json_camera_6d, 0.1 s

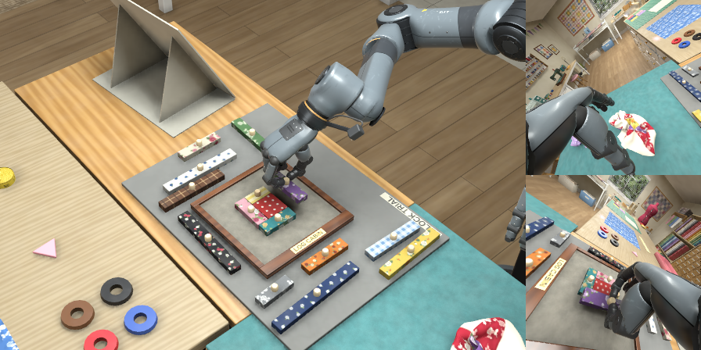R 38 13 1471, -6 73 68, -90 25 -35, 2, tips 18 30 107, 25 54 109, 6 44 67, -13 42 60. L 404 57 1116, 0 71 70, 58 -57 58, 96, tips 17 13 122, 29 -106 123, 6 -107 125, -18 -107 121. Camera 1114, 0 -71 -70
{"right": {"position": [0.038, 0.013, 1.471], "rotation": [0.431, 0.638, -0.638, -0.900, 0.254, -0.353], "gripper": 0.002, "thumb": [0.018, 0.030, 0.107], "index": [0.025, 0.054, 0.109], "middle": [0.006, 0.044, 0.067], "ring": [-0.013, 0.042, 0.060]}, "left": {"position": [0.404, 0.057, 1.116], "rotation": [-0.814, -0.408, 0.414, 0.581, -0.573, 0.577], "gripper": 0.096, "thumb": [0.017, 0.013, 0.122], "index": [0.029, -0.106, 0.123], "middle": [0.006, -0.107, 0.125], "ring": [-0.018, -0.107, 0.121]}}

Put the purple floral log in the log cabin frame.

{"right": {"position": [0.038, 0.015, 1.473], "rotation": [0.423, 0.645, -0.637, -0.904, 0.248, -0.350], "gripper": 0.000, "thumb": [0.019, 0.032, 0.106], "index": [0.025, 0.051, 0.107], "middle": [0.006, 0.044, 0.066], "ring": [-0.014, 0.042, 0.060]}, "left": {"position": [0.404, 0.056, 1.116], "rotation": [-0.814, -0.408, 0.413, 0.581, -0.573, 0.578], "gripper": 0.096, "thumb": [0.017, 0.013, 0.122], "index": [0.029, -0.106, 0.123], "middle": [0.006, -0.107, 0.125], "ring": [-0.018, -0.107, 0.121]}}
